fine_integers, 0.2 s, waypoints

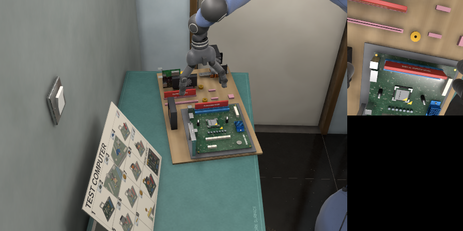R 859 -85 925, -7 6 -100, -93 -36 4, 144, tips 0 -84 177, 15 83 178, -15 82 178. Base. Camera 830 1218 1939, 8 -74 -67, -100 -9 -3
85928,-8519,92466,-25754,17756,1400,14449,0,-8438,17659,1517,8277,17779,-1517,8244,17777,0,0,0

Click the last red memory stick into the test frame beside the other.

87155,-9684,93542,-18363,25400,904,14569,0,-8517,17634,1517,8309,17748,-1517,8317,17755,2,-15,-8
